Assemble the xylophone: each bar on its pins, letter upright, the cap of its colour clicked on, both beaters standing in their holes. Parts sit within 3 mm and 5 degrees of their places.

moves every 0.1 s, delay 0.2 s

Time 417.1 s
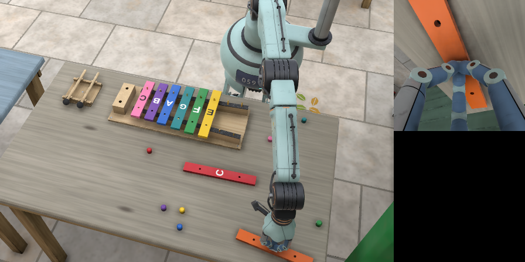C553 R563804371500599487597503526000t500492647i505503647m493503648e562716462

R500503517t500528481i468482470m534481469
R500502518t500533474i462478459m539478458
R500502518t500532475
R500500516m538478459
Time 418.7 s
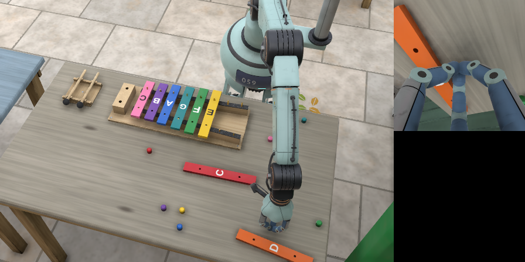C553 R563801384500599487597503525000t500492646i506503646m494502647e562695467

R500485499499532498500t500469501i530517502m470518502
R500492498499538498500t500483500i519512500m480512500
R500496498499540498500i507505500m492505500
R500497498500540497500
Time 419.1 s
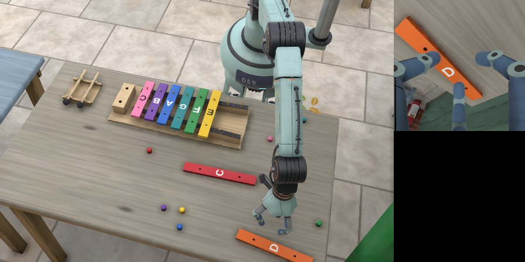C553 R563794384497599487599501484063t500459646i534519647m466519647e563691468

R499497499500540497500t500501500m500500499
R499498499500539497500m501500500
R500497499500540496500i499500500
R500497498501540496500m501500500
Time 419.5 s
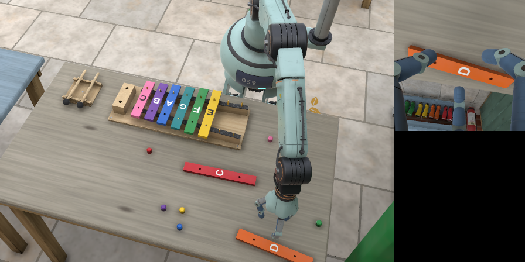C553 R563792383493599490568497427066t500459646i536520647m464520647e564692468

R500497498501540496500t500501500
R500498498501540496500
R499497498501539496500
R499497499502538496500
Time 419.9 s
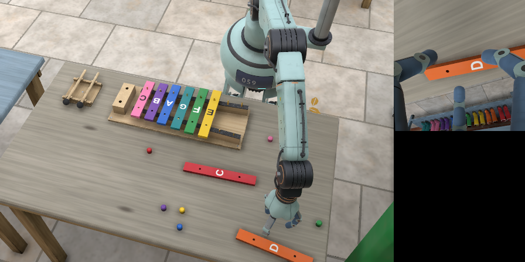C553 R563791383495600495522496402065t500460646i535521647m465520647e564696466

R499497499502537495500
R499497498501530496500
R499498499501521497500
R500499500501511499500
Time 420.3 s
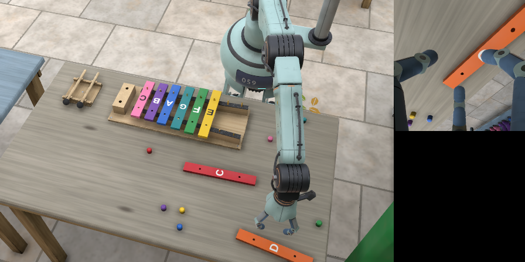C553 R563790382499600499469499405065t500460646i535521647m465520647e562700465

hold
hold
hold
R500500497499489500500t500505500i496497500m504497500
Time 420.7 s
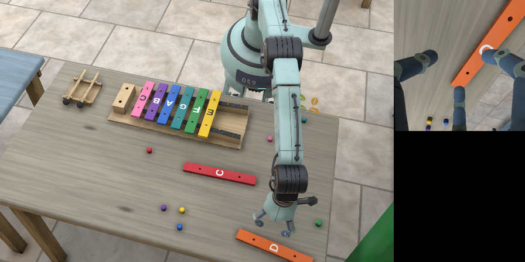C553 R563789382500600500460500408065t500460646i535521647m465520647e562701465

R500500495498478500500
R501500494498468500500i495497500m504497500
R501500494498462501500t500504500i495497500m505498500
R501500494498459502500t500504500i495497500m505498500
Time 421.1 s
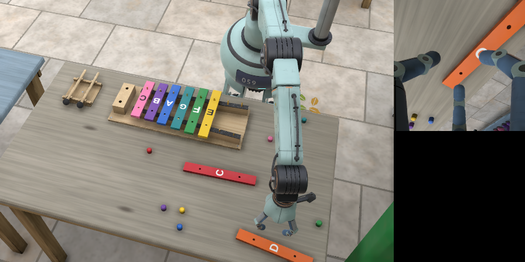C553 R563789380500600498489498401056t500465646i532518647m468518647e562702465

R501500493497457502500t500504500i495497500m505498500
R501500494497458502500t500504500i495497500m504497500
R500500494498457502500t500504500i495497500m504497500
R500500494498458503500t500504500i495497500m504497500
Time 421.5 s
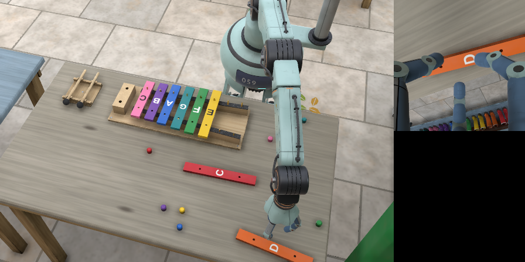C553 R563789378500600494549495413044t500469646i526515647m474515647e562703465

R501500494497458504500t500504500i495497500m504498500
R501499494497458504500t500504500i495497500m505498500
R501500494497459504500t500504500i495497500m505498500
R500501494497459505500t500504500i495497500m504497500
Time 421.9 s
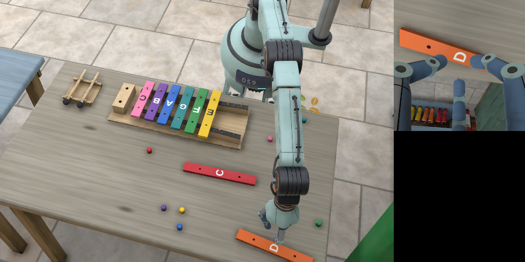C553 R564789375500600490591496460033t500474646i520511647m478512647e562704464

R501500494498460505500t500504500i495497500m504497500
R501499494498468504500t500504501i495497500m504497500
R501500495498477503500t500504501i495497500m505497500
R500500497499487502500t500505500i495497500m505497500
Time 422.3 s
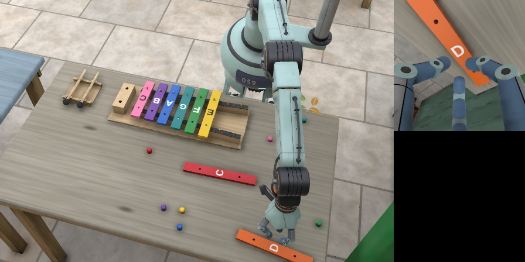C553 R564789372500599487599502514022t500479647i514508647m483509647e563705464

Rt500506500i495497500m505497500
Rt500506500i494497500m505497500
Rt500506500i494497500m505497500
Rt500506499i495497499m505497499
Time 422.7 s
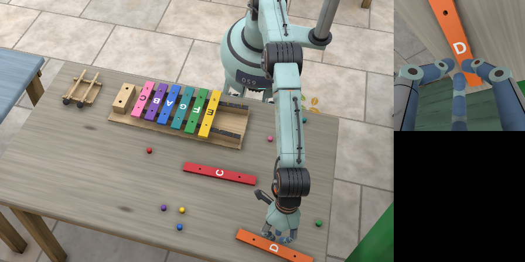C553 R564789371500599486597504526008t500486647i509505647m489506647e563705464

Rt500506499m505497499
R500507500t500505500m505497500
R499518498501500500500t500505500
R498527497t500503498i494497497m505498497
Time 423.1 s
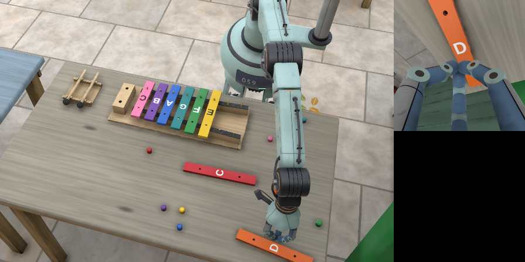C553 R564790371500599486597504526000t500491647i506503648m492504648e563706464

R498530497t500505497i493496496m507496496
R499527498t500505497m507496496
R500520499500500500500
R500512502
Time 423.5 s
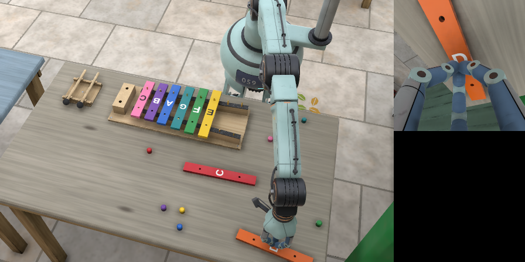C553 R563802370500599487597503526000t500492647i506503647m493503648e563717462

R500504505
R500503510
R500503514
R500502517t500511495i488493493m514494492
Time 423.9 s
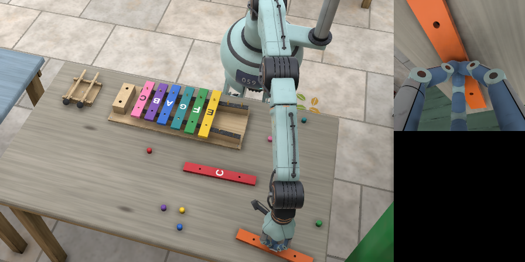C553 R563804372500599486597503526000t500492647i505503647m493502648e562714463

R500502518t500522486i474485479m528486478
R500502518t500532476i463479462m539480461
R500502518t500532475i463478460m539479459
R500502516
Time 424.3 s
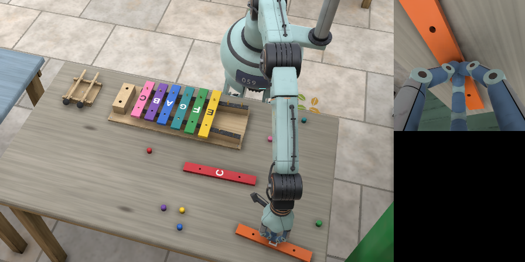C553 R563804379500599486597503526000t500494646i504503646m494502647e562703464

R500501512
R501497508
R501493503
R500493500
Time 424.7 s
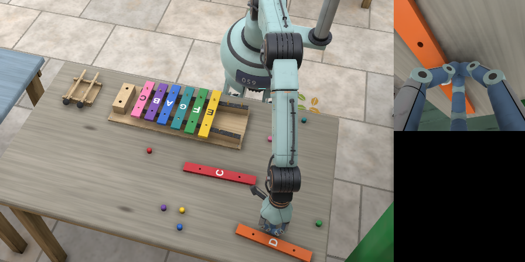C553 R563805384500599487597503526000t500494646i503503646m494502647e562697466

hold
hold
Rt500526481i468481469m533482468
Rt500520487i474485478m527485477
R500493500500501500500t500515489i479488482m522488481
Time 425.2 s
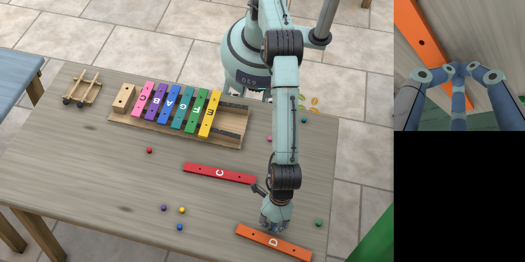C553 R563803384500599487597503526000t500494646i503503646m494502647e562696467

R500481500500503500500t500495497i500499494m502499493
R500476500500512499500t500475500i524513500m478513499
R500481499499526499500t500470501i533519502m469518501
R500489498499536498500t500471502i529517503m472516503
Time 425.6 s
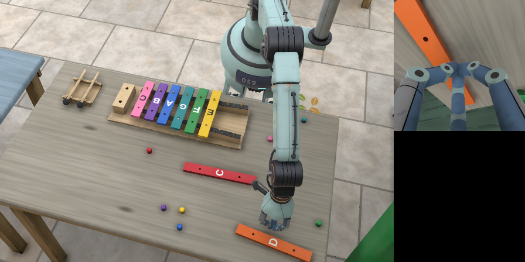C553 R563797384500599487598503518006t500487644i507505644m490503644e562692468

R500494498500539497500m485509501
R500497498500540497500t500494500i505503500m495504500
R500498499500539498500
R500498499500539497500m500501500
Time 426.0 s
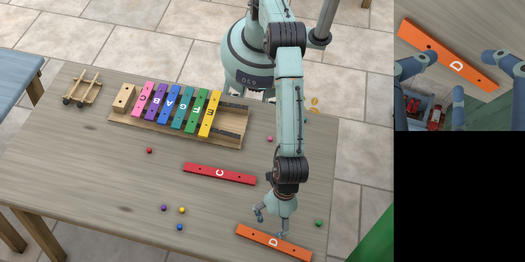C553 R563793383496599488593499462066t500458646i535521647m464519647e563691468

R500497499500539497500t500501500
R499497498500540497500i500499500m501500500
R500497498501539496500
R500497499501540496500t500501500i499499499m501500500
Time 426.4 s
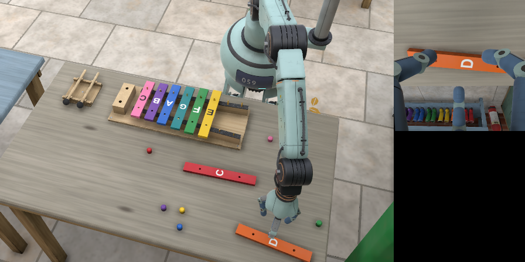C553 R563792383493599491556496417066t500459646i536521647m464520647e564694467

R499497499501539496500m501500500
R499497498501539496500i499500500
R499498498502538495500
R499497498502534496500
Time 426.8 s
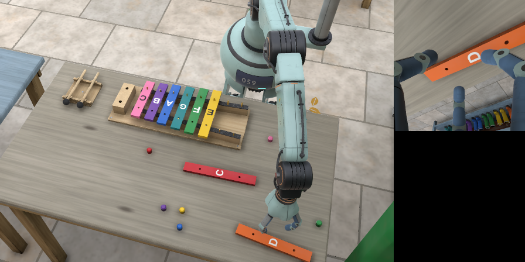C553 R563790383496600496500496400064t500460646i535520646m465520647e563698466

R499497499502526497500
R500498500501516498500
R500499500500506499500
hold
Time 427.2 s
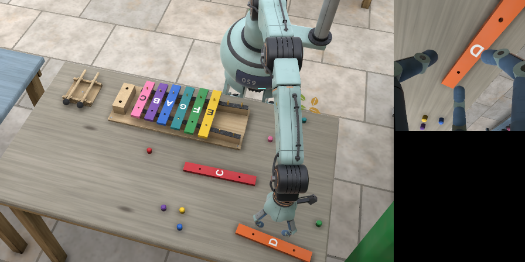C553 R563789382500600500461500408064t500460646i535520647m465520647e562701465

hold
R500510490497500500500
R500520481494500500500
R500530478493499500500
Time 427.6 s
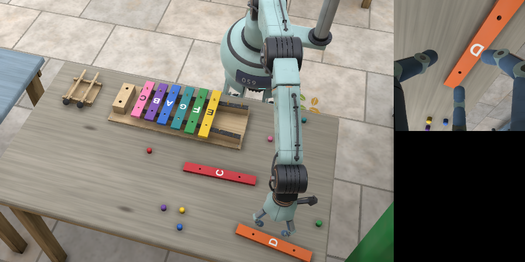C553 R563790381500600498460498408064t500460646i535520647m465520647e562703465

R501532479493499500500
R501529486
R500521494
R501512501501500500500
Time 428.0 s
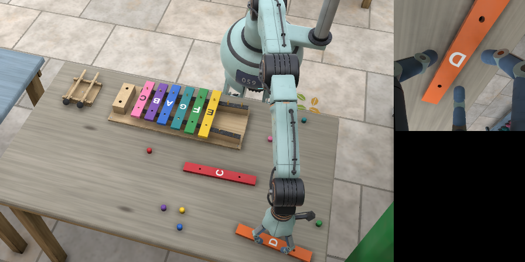C553 R563803372500600490461491408064t500460646i535520647m465520647e562718462

R503505506503500500500
R505502509504500500500
R505503511505500500500t500506500i495497500m505497500
R504503509505500500500t500512500i490493500m510494500
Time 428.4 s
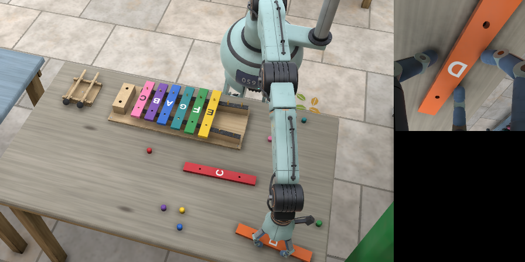C553 R564807375500600495461495408064t500460646i534520647m465520647e563722462

R503502507504500500500t500512500i489493500m510494500
R502502504503500500500t500512500i489493500m511494500
Rt500501499i498498499m502498499
R500502501t500505497i495495497m504495497
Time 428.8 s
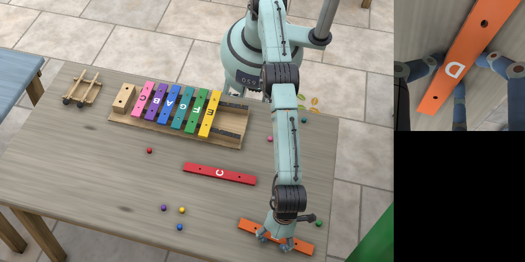C553 R565807377500600499461500408045t500470647i526516647m474516647e564724462

Rt500509496i491492495m508492495
Rt500510496
Rt500511497i492492497m508492497
Ri492493497m508493497
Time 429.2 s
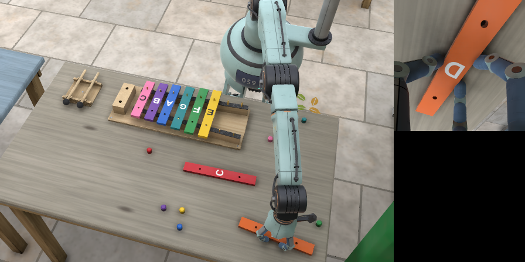C553 R566807378500600500461500408040t500469646i521515645m478515645e564725462

Ri493493497
R499498500i495493497m505493498
R499487502500499500500
R497476507499497500500
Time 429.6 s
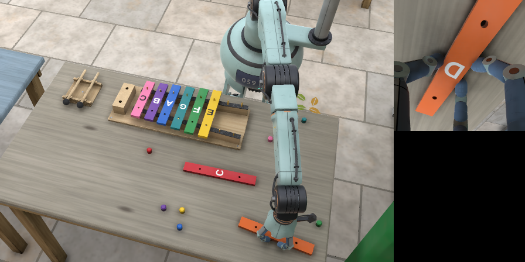C553 R565807378500600500461500408036t500469646i519515645m481514645e564724462

R493476519499493500500i497492498m503493498
R488484532500489500500
R485488540501485500500i498492498m502492498
R483489548501480500500i495494497m505494497
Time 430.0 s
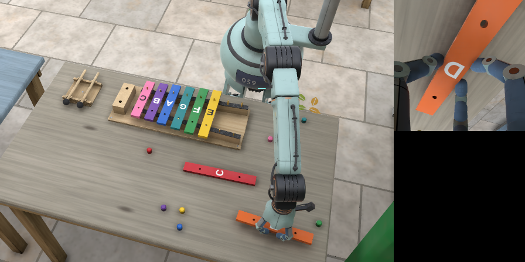C553 R562799385500600499470499405036t500469647i519514645m481514645e561701465

R480491555501477500500
R479491560501473500500
R478490560501471500500
R479490558501470500500
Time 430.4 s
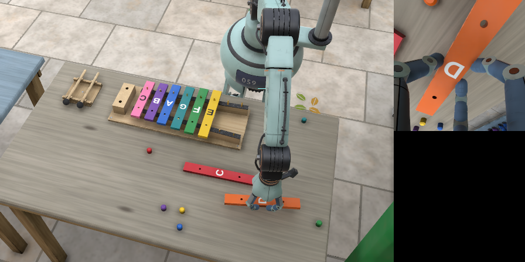C553 R554795408501600499504499400035t500469647i518514644m482514644e556677475

R478491559502469501500
R478491559502469501500
R479491559502469500500
R479491557501470500500
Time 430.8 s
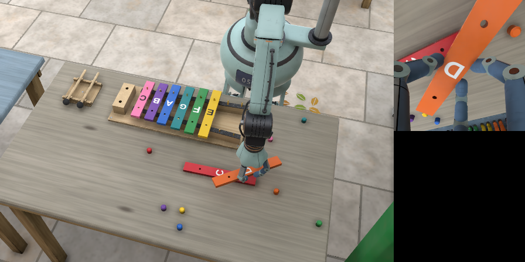C553 R544791433500600499548499412035t500469647i518514644m482514644e552661488

R478491558501470500500
R478490559501471501500
R479491558501473501500
R479491557502475500500
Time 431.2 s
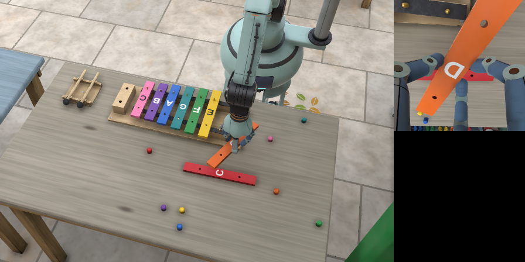C553 R535787458500600499581499441035t500469647i518514644m482514644e548650502

R480491553502478500500
R484493542501484500500
R489496529501490500500
R494498514501495501500
